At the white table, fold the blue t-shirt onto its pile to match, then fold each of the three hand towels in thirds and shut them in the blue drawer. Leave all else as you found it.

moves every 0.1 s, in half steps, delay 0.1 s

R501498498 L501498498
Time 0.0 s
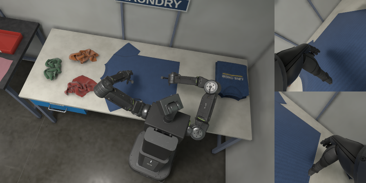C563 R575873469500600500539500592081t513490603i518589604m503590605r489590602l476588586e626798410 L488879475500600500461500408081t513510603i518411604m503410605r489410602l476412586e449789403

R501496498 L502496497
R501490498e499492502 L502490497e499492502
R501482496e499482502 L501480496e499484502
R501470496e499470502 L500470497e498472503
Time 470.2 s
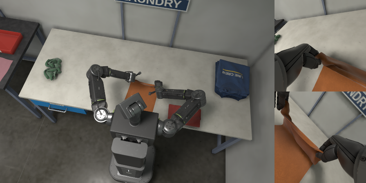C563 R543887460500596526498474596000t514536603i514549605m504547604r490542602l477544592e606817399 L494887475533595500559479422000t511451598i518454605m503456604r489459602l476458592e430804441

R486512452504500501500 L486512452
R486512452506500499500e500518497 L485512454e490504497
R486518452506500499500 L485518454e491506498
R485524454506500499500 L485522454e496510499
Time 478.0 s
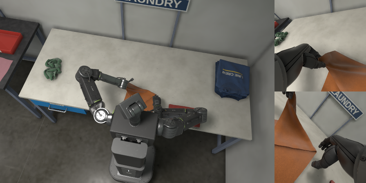C563 R539893428499594534498466594050t513508605i518570605m503571605r489571602l476572592e613842379 L480880458532595499559479422000t512469606i518456606m503460606r490462602l477459592e414798434

Lt503474491i499513495m501504497
Lt503474490
Lm500505498
Lt503477491
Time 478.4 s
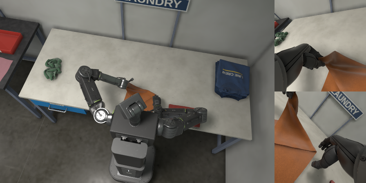C563 R539893428499594534498466594050t513508605i518570605m503571605r489571602l476572592e613842379 L480880458532595500559479422000t512465605i522458605m504462604r490462602l477460592e414798434

L500500500
L500500503 B498500500
L502500507 B496500500
L503498510 B494500500
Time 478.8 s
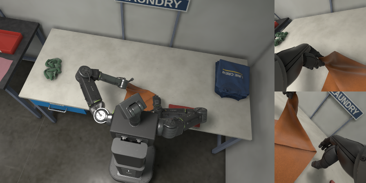C563 R539893427499594534498466594050t513508605i518570605m503571605r489571602l476572592e613842379 L480881458532595499559479422000t512464605i523458606m503462604r490462602l477460592e414798434

L505498514 B492501500
L506498519 B490501500
L505498524 B489501500
L507498528501500498500 B487500501
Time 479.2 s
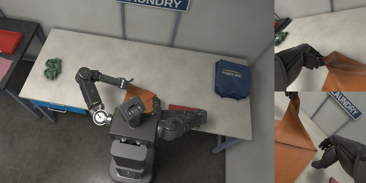C563 R538893424499594534498466594050t513508605i518570605m503571605r489571602l476572592e612842376 L479880457532595499559479422000t512464605i523458606m503462604r490462602l477460592e414798431

L509498532 B486500501
L510498533e515498506 B485501500
L511498536e521498508 B485501500
L508498539 B484501500
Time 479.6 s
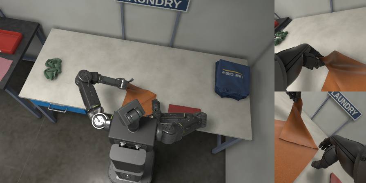C563 R537893418499594534498466594050t513508605i518570605m503571605r489571602l476572592e611842370 L479880457533594500559479422000t512464605i523458606m503462604r490462602l477460592e413799426

L510498540 B483501501
L510498540 B483501501
L511498538 B483501501
L511498538 B483501500
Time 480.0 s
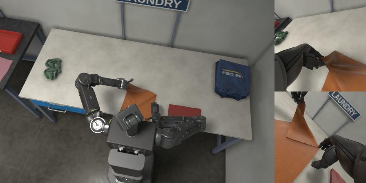C563 R535893411499594534498466594050t513508605i518570605m503571605r489571602l476572592e609842362 L479880456533594500559479422000t512464605i523458606m503462604r490462602l477460592e414799419

L511498538 B483501500
L510498537 B484500500
L511498536 B485500500
L509498534e524500508 B487501500
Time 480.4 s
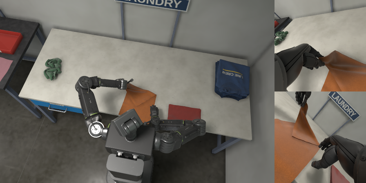C563 R533893405499594534498466594050t513508605i518570605m503571605r489571602l476572592e607842357 L479880456533594500559479422000t512464605i523458606m503462604r490462602l477460592e415799415

L509498532 B488501501
L506500529 B489501501
L506498525 B490500500
L506498519 B492500500
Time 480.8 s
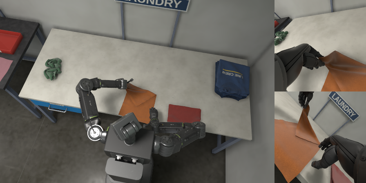C563 R532893400499594534498466594050t513508605i518570605m503571605r489571602l476572592e606842352 L479880457533594500559479422000t512464605i523458606m503462604r490462602l477460592e417800411

L505498514 B494500500
L503500510 B496501500
L500500507 B497501500
hold
